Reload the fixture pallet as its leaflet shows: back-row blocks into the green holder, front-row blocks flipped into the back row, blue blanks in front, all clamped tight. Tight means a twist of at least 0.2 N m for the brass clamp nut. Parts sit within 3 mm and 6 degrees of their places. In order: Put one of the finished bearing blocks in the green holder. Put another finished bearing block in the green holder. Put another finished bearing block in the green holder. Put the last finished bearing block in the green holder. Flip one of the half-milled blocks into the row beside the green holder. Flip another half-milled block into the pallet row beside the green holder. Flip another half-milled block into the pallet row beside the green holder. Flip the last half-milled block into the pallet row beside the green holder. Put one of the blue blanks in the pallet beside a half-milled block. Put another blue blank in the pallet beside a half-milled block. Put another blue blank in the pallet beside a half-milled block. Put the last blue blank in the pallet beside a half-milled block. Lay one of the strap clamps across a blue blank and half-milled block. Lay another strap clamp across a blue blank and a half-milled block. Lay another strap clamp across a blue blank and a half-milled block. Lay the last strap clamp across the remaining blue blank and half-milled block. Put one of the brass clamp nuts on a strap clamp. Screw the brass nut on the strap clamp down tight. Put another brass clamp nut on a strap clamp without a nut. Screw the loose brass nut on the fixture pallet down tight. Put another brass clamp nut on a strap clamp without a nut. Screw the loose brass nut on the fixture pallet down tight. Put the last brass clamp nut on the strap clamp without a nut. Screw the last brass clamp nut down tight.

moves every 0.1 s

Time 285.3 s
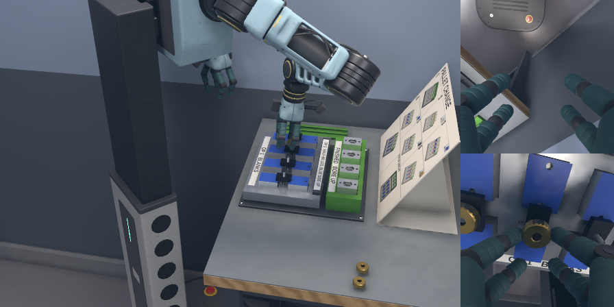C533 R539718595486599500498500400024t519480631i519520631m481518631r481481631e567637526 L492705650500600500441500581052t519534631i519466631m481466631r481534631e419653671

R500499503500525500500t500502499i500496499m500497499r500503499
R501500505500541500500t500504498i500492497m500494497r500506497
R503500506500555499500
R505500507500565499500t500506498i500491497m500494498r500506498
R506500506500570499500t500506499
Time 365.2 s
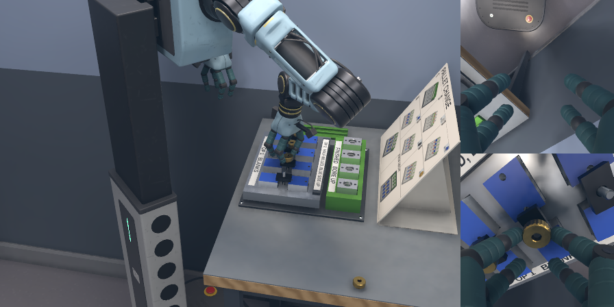C533 R537719582490599510428500430024t519480632i519520632m481519631r481480631e558638506 L492705650500600500441500581052t519534631i519466631m481466631r481534631e419653671

R501500501500519500500t500501499i500498499m500499500r500502500
R504500502500533500500t500505499i500493498m500496499r500504499
R506500502500550500500t500507498i500489497m500494498r500506498
R508499501500564500500i500490497
R509499500500572499500t500506498i500489496m500495498r500505498
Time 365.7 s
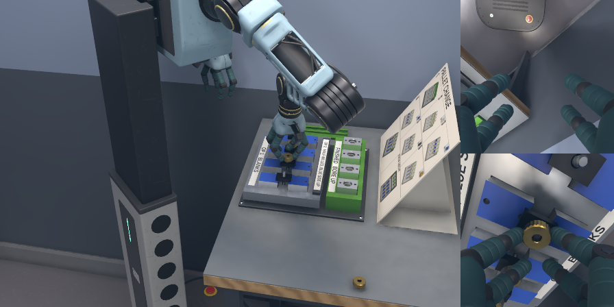C533 R539719583497599513401500484022t518481631i519519631m481512629r481487629e555640504 L492705650500600500441500581052t519534631i519466631m481466631r481534631e419653671

R509499498500575499500i500490497
R509500496500576499500r500501500
R508500494501576499500
R507499492501576499500
R505499491500576500500
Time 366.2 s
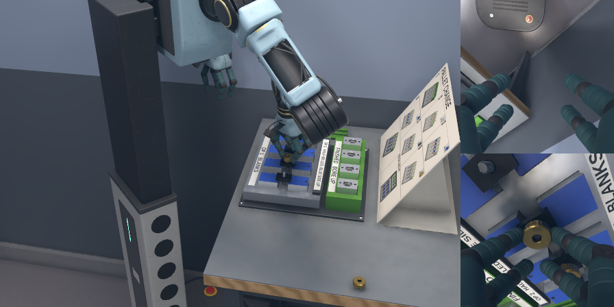C533 R543719581511599509438500579022t518481631i519519631m481510628r481488629e547646502 L492705650500600500441500581052t519534631i519466631m481466631r481534631e419653671

R503499490500576500500
R500500489500576500500
R498500489500576499500
R496499489500576499500
R494499490500576499500
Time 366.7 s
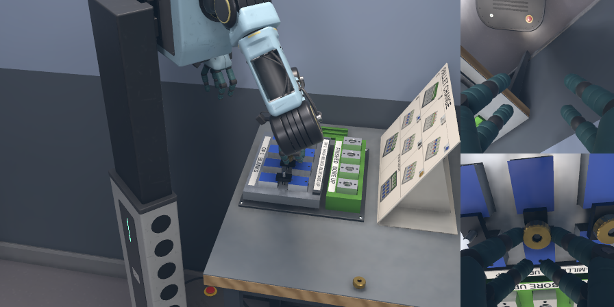C533 R544719577513599496530500595022t518481631i519519631m481510628r481488629e537653503 L492705650500600500441500581052t519534631i519466631m481466631r481534631e419653671

R492499491500576500500
R490500493499576500500e465517511
R489500495499576500500
R489500497499576500500
R489500499500576500500
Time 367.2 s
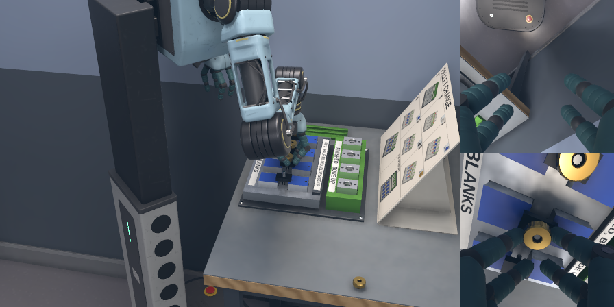C533 R541719574502599487598500519022t518481631i519519631m481510628r481488629e521660507 L492705650500600500441500581052t519534631i519466631m481466631r481534631e419653671

R488500501500576500500
R490500500499563500500
R493500500499540500500
hold
R498500500
